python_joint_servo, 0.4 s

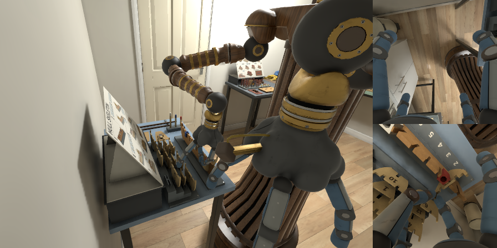R joints 28 78 -107 126 64 -85 11, 480 4 107, 12 0 -99, -1 100 0, 1, tips 0 -10 179, 116 0 177, 0 10 179, -116 0 177. L joints 73 94 -81 116 98 -96 170, 581 410 357, 0 0 -100, 60 -80 0, 195, tips 0 110 179, 110 0 179, 0 -110 179, -110 0 179. Torso joints 393. Base. Camera 812 545 645, -36 -80 -49, -92 39 4
right.servo_j([0.483, 1.365, -1.862, 2.202, 1.109, -1.484, 0.200])
right.gripper.move(0.001)
right.move_thumb(0.000, -0.010, 0.179)
right.move_index(0.116, 0.000, 0.177)
right.move_middle(0.000, 0.010, 0.179)
right.move_ring(-0.116, 0.000, 0.177)
left.servo_j([1.282, 1.643, -1.406, 2.016, 1.702, -1.684, 2.965])
left.gripper.move(0.195)
left.move_thumb(0.000, 0.110, 0.179)
left.move_index(0.110, 0.000, 0.179)
left.move_middle(0.000, -0.110, 0.179)
left.move_ring(-0.110, 0.000, 0.179)
torso.move(0.393)
base.move(0.000, 0.000, 0.000)

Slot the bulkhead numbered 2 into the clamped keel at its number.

right.servo_j([0.485, 1.364, -1.864, 2.203, 1.108, -1.483, 0.199])
right.gripper.move(0.009)
right.move_thumb(0.000, -0.015, 0.178)
right.move_index(0.117, 0.000, 0.177)
right.move_middle(0.000, 0.015, 0.178)
right.move_ring(-0.115, 0.000, 0.177)
